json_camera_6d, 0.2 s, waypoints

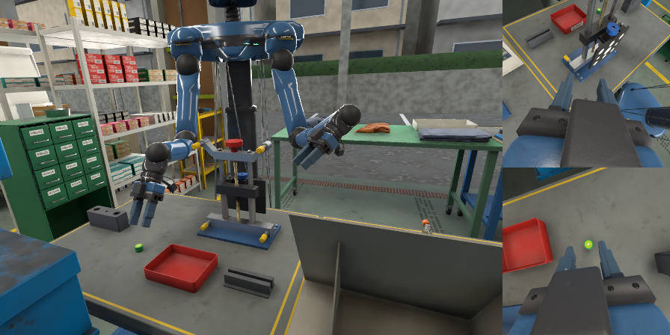R -342 167 830, -17 96 -24, -89 -4 45, 44. L 165 -17 889, -72 70 -5, -31 -26 92, 44. Base. Camera 1231, -4 -95 -31
{"right": {"position": [-0.342, 0.167, 0.830], "rotation": [-0.423, -0.294, -0.857, -0.890, -0.040, 0.453], "gripper": 0.044}, "left": {"position": [0.165, -0.017, 0.889], "rotation": [-0.627, -0.671, -0.397, -0.307, -0.255, 0.917], "gripper": 0.044}, "base": [0.000, 0.000, 0.000]}

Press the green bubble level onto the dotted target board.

{"right": {"position": [-0.340, 0.184, 0.832], "rotation": [-0.357, -0.294, -0.887, -0.916, -0.074, 0.393], "gripper": 0.044}, "left": {"position": [0.165, -0.017, 0.889], "rotation": [-0.629, -0.669, -0.396, -0.308, -0.254, 0.917], "gripper": 0.044}, "base": [0.000, 0.000, 0.000]}
